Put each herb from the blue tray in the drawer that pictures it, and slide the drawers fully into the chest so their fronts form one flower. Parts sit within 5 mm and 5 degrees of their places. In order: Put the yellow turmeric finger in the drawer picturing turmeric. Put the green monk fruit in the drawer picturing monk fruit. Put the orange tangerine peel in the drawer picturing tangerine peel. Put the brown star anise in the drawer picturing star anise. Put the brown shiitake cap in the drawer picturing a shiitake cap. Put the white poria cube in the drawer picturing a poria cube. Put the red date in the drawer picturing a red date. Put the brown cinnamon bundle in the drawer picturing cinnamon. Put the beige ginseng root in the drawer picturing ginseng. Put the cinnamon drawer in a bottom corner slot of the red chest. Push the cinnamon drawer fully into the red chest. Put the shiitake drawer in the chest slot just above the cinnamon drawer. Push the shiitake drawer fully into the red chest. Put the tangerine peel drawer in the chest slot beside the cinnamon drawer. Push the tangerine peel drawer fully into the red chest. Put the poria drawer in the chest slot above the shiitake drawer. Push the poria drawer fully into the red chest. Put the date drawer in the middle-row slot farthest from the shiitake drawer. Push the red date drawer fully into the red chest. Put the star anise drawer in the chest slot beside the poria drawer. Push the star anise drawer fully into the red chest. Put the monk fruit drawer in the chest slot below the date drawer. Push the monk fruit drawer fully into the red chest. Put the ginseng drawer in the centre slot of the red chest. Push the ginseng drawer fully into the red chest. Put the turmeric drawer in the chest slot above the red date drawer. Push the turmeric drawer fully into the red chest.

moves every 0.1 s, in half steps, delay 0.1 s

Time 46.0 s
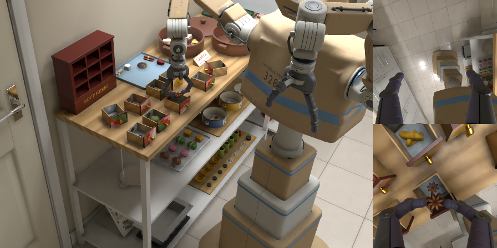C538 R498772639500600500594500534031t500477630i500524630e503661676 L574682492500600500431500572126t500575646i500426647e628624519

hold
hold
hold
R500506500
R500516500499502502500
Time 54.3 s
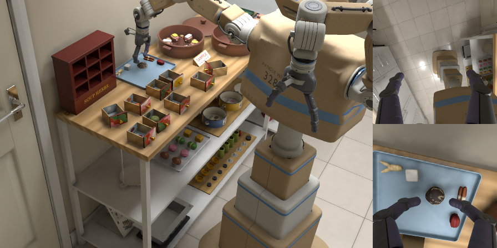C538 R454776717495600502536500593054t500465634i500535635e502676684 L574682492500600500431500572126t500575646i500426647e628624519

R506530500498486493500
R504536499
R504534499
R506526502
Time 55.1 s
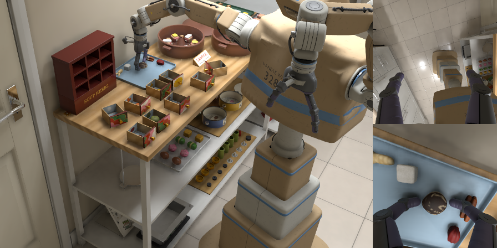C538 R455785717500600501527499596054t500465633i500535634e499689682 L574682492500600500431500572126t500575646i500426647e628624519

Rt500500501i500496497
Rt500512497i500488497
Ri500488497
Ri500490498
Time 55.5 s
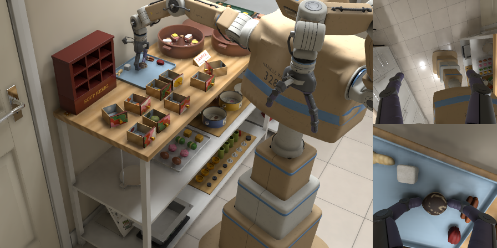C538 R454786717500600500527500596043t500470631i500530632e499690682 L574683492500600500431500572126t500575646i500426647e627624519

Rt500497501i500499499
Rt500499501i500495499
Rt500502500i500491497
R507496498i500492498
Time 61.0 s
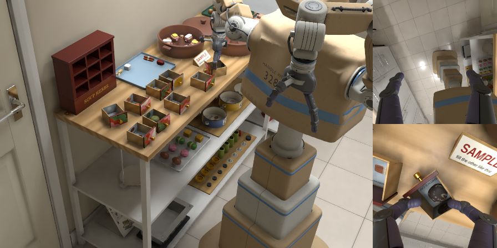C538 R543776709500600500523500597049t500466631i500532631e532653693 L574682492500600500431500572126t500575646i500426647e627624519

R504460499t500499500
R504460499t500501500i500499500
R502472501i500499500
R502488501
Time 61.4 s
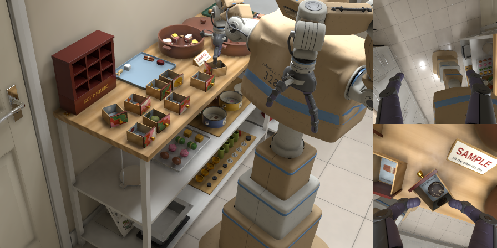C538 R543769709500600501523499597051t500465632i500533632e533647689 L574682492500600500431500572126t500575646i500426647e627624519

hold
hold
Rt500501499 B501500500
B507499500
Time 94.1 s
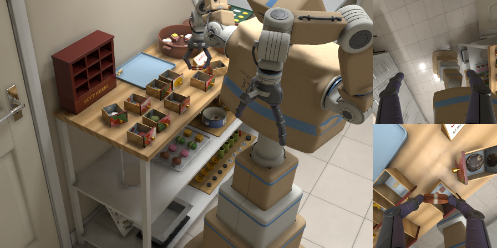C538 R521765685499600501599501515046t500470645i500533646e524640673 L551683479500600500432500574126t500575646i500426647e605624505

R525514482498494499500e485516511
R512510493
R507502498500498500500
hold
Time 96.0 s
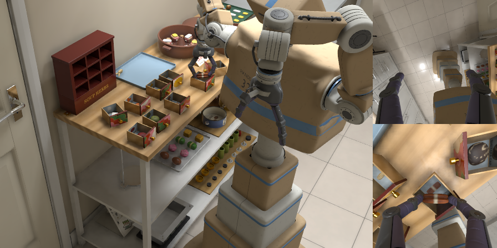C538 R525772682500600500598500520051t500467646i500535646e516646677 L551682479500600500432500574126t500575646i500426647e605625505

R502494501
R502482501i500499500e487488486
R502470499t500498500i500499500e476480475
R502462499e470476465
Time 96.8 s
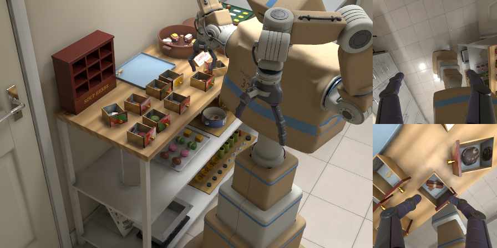C538 R525764682500600500598500520056t500464646i500536647e510641669 L551682479500600500432500574126t500575646i500426647e605624505

hold
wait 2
R502498499
hold
hold
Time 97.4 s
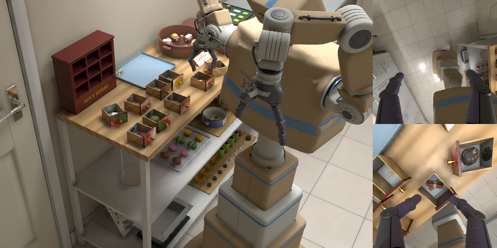C538 R524764682500600500598500520056t500463646i500536647e510641669 L551682479500600500432500574126t500575646i500426647e605624505

R493496502500508500500t500511501i500488500
R480496505498516499500e470504488
R460494510496530499500t500512500i500487499e453508482
R441496513496542501500t500513500i500487500e459508481
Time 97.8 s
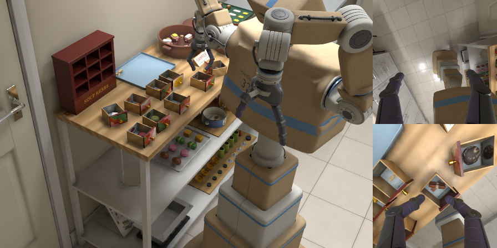C538 R521764683500600499599500512038t500473646i500527647e508641668 L551682479500600500432500574126t500575646i500426647e605624505

R421498519494558500500t500513500i500487500
R408498521491568502500t500504500i500497500
R394496524491576504500t500505498i500492497
R390496525493580504500t500503500i500495500
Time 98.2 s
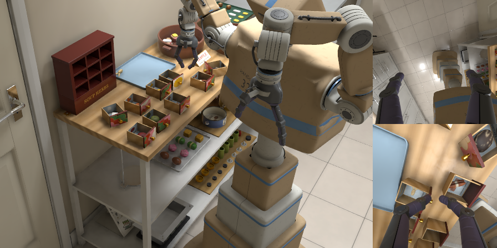C538 R504764686499600494596499471016t500484646i500517647e501642665 L551682479500600500432500574126t500575646i500426647e605624505

R388498527494582507500t500506499i500492498
R390498525494580507500t500509497i500488496
R388496525494582509500t500499500i500501500
R386496524496584509500t500498501i500503502
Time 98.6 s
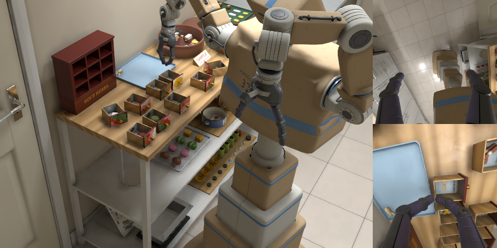C538 R480764692492599492565499424000t500492644i500507644e500645667 L551682479500600500432500574126t500575646i500426647e605624505

R388496525497582510500
R390498525497582510500t500499501
R389496523499582510500
R391496523501580511500
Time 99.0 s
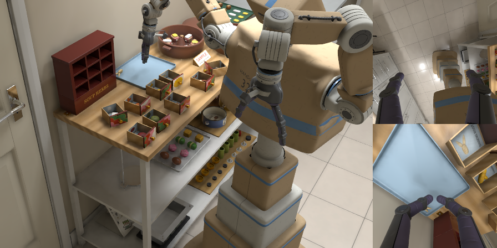C538 R457764697483598497513499401006t500488646i500511647e499651671 L551682479500600500432500574126t500575646i500426647e605624505

R395496522503576511500
R402500520504572509500
R419508516502560507500
R437518512502548507500
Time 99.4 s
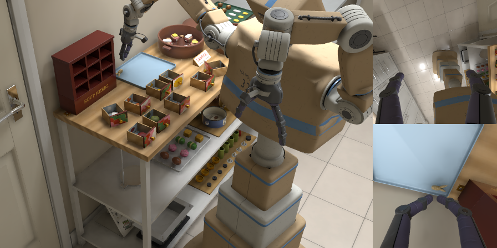C538 R435764702479597509462500408007t500488646i500511647e492659672 L551682479500600500432500574126t500575646i500426647e605624505

R464526509503530505500
R484528504503514503500
R498516501
hold
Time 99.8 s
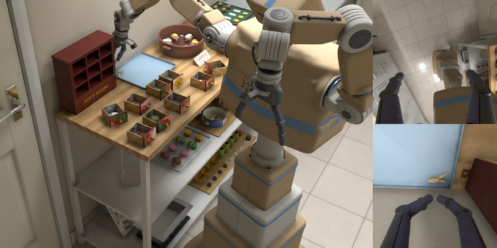C538 R427770703479597514445500416007t500488646i500511647e486668672 L551682479500600500432500574126t500575646i500426647e605624505

hold
hold
R504510499
R502524499
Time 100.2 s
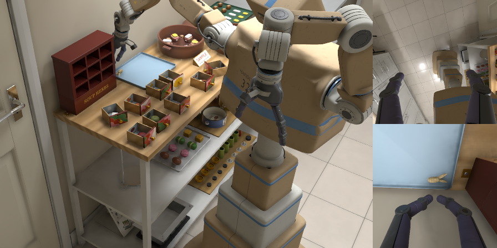C538 R427770704478597514446500416007t500488646i500511647e486669672 L551682479500600500432500574126t500575646i500426647e605624505

R502540499
R502544499499500502500
R502540499
R504528499
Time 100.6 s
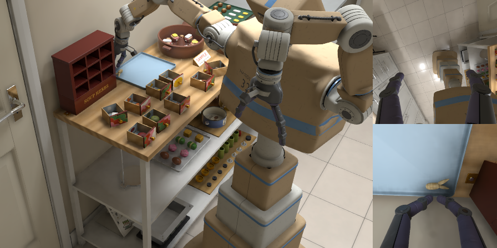C538 R427779703478597514446500416007t500488646i500511647e485675673 L551682479500600500432500574126t500575646i500426647e605624505

R509516496
R515516491
R515508491
R522498487
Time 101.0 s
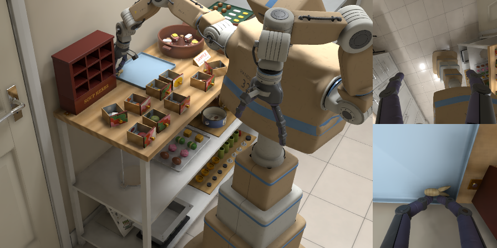C538 R428782703478596514446500416006t500488646i500511647e484678673 L551682479500600500432500574126t500575646i500426647e605624505

R527498484
R524496486
R515486491i500501500
R506474500
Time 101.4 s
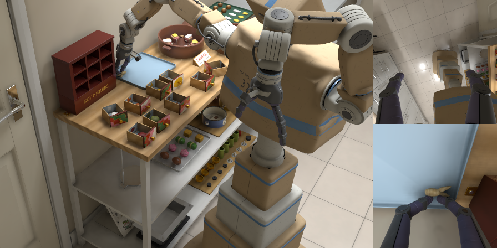C538 R432782700478596514446500416006t500488646i500511647e486674674 L551682479500600500432500574126t500575646i500426647e605624505

R501466502
R501466502
R502476499
R502488499
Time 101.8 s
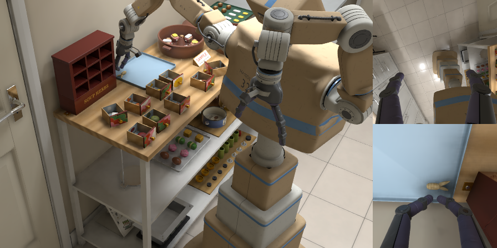C538 R432776700478596514446500416007t500488646i500512646e487670673 L551682479500600500432500574126t500575646i500426647e605624505

hold
hold
R504488499499512498500t500490500i500510500
R504478499497526497500
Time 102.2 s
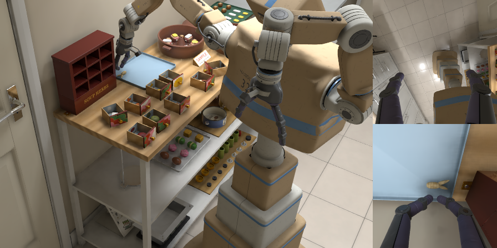C538 R432776700478597514445500416007t500488646i500512646e487669673 L551682479500600500432500574126t500575646i500426647e605624505

R504474499493546494500
R505478497492564492500
R507484496488576491500
R509490496486580490500
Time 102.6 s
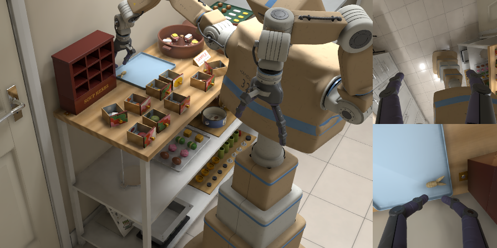C538 R433772700488598515419499441026t500478646i500521646e486669672 L551682479500600500432500574126t500575646i500426647e605624505

R509492498486582492500
R509492498485582496500
R511494499486580498500
R511494499485576500500
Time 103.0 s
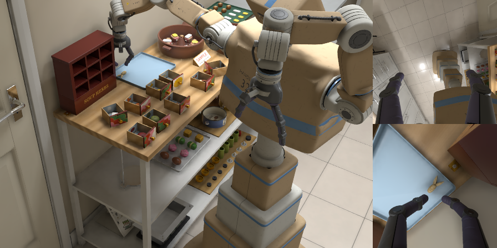C538 R433771699499600508400500496027t500478646i500522646e482677671 L551682479500600500432500574126t500575646i500426647e605624505

R511496499489562501500
R509496498491546502500
R509496498496526501500
R507496498498510501500
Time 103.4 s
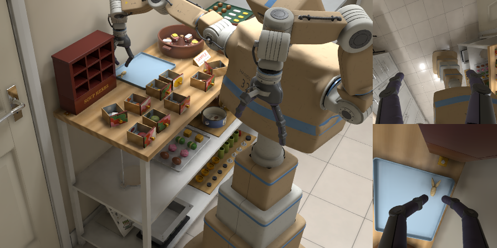C538 R434771699501600500407501536027t500478646i500522646e481682672 L551682479500600500432500574126t500575646i500426647e605624505

hold
hold
R507500498502508501500t500501500i500499500
R509506498502516501500t500504499i500494499
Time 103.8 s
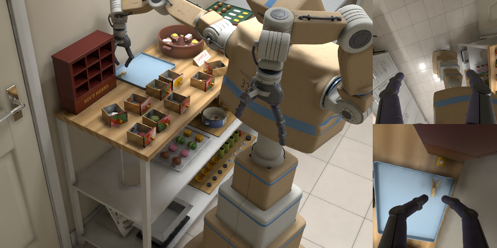C538 R434771699500600500408500538027t500478646i500522646e482682672 L551682479500600500432500574126t500575646i500426647e605624505

R509518498502522501500t500501500i500499500
R509526498500524500500t500505499i500493498
R507534498500518500500t500499500i500501500
R507538498
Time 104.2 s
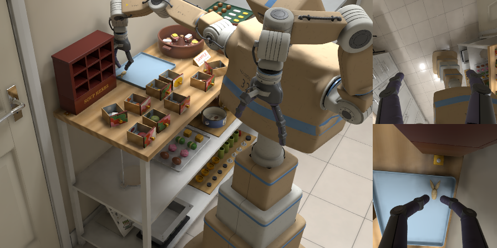C538 R435776698500600500415500552019t500482645i500517646e482685672 L551682479500600500432500574126t500575646i500426647e605624505

R506534500t500498501i500503501
R506524500
R506510500
hold
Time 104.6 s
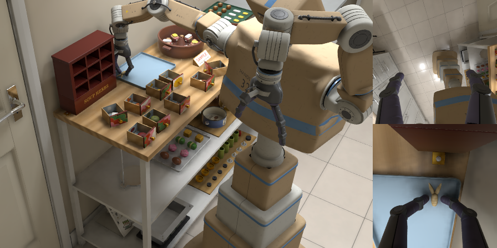C538 R435782698501600500416500554022t500480646i500519646e481689672 L551682479500600500432500574126t500575646i500426647e605624505

hold
Rt500499500
Rt500505500i500496500
hold
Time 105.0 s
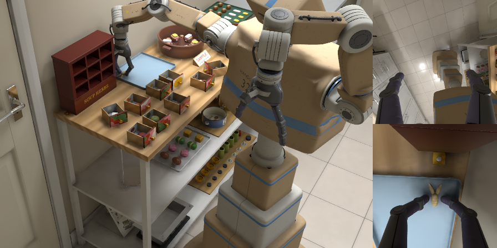C538 R435782698500600500416500554022t500481646i500519646e481689672 L551682479500600500432500574126t500575646i500426647e605624505

hold
Rt500505500i500496500
Rt500505500i500496500
Ri500496500
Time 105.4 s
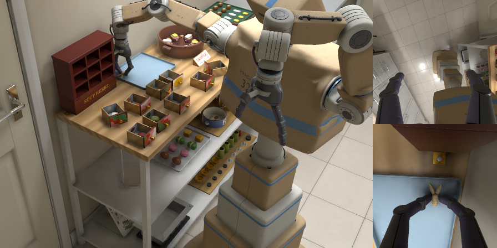C538 R435782698501600500416500554013t500486646i500515646e481690672 L551682479500600500432500574126t500575646i500426647e605624505

Rt500502499i500498499
Rt500506497i500491496
Rt500511495i500484493
Rt500512495i500482492
hold
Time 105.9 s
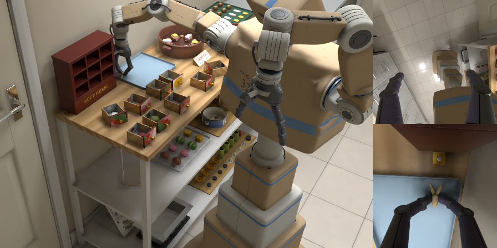C538 R435782698501600500416500554008t500488645i500513646e481690672 L551682479500600500432500574126t500575646i500426647e605624505

R504496499
R504490499i500484493
R504476499t500512495
R504462499
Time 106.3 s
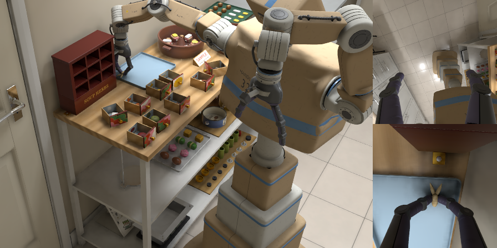C538 R435782698501600500415500553008t500488645i500512645e481690672 L551682479500600500432500574126t500575646i500426647e605624505

R507442498
R511430497500498500500e511456507
R522432493500494500500e527442517
R540446490500488500500e542438528
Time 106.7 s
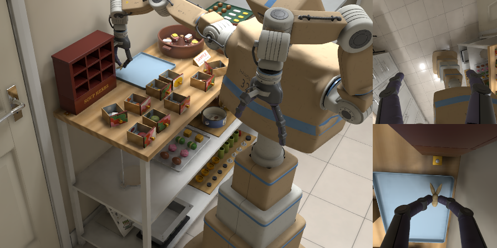C538 R435770698500600500415500553008t500488645i500512645e482684673 L551682479500600500432500574126t500575646i500426647e605624505

R564464486500480500500
R585482483500472500500
R601494479500466500500
R610498475499462498500
